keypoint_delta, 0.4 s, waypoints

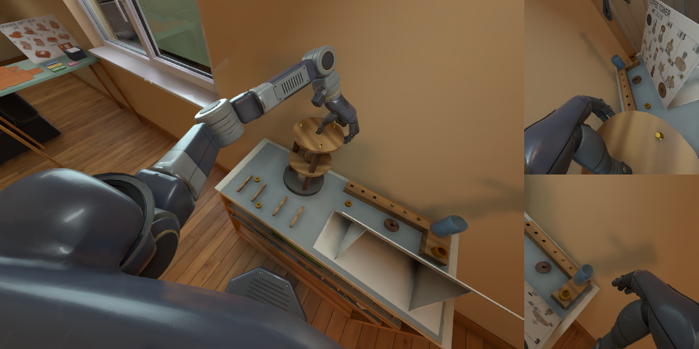R 665 423 34, 0 100 0, 39 0 92, 96, tips 15 -12 123, 21 106 124, 4 106 125, -13 107 122, -28 104 102. L 246 415 452, -1 100 2, -94 -2 34, 76, tips 15 3 124, 24 -88 125, 6 -88 125, -10 -43 56, -22 -42 51. Base. Head 23 55. Camera 724, 0 82 57, 100 0 0

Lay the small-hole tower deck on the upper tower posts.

R500500500500500500500500500 L501502501485499505514500495t500505500i500490500m500489500r500500503l500501503 B500500500
